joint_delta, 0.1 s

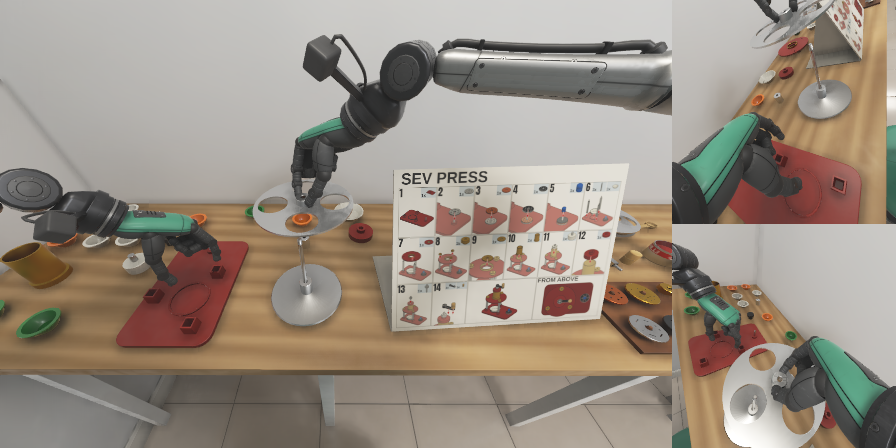R joints 123 36 -100 103 110 -48 35, 470 53 233, -23 29 -93, 78 62 0, 10, tips 16 29 124, 15 64 125, 7 45 62, -10 43 56, -22 42 51. L joints 71 88 -63 117 112 -58 -20, 425 269 100, -13 -14 -98, -70 72 -1, 44, tips 15 -6 124, 15 -86 125, 6 -44 74, -10 -40 66, -22 -39 59. Torso joints 235. Base. Head 0 32. Camera 149 0 436, 77 0 -64, 0 -100 0

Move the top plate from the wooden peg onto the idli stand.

R469494490513472531499490t500510497i502489497m500500501r500500500l501499501 L479563496448592469309499t500499500i500500500m500500500r500500500l501500500 B500500500
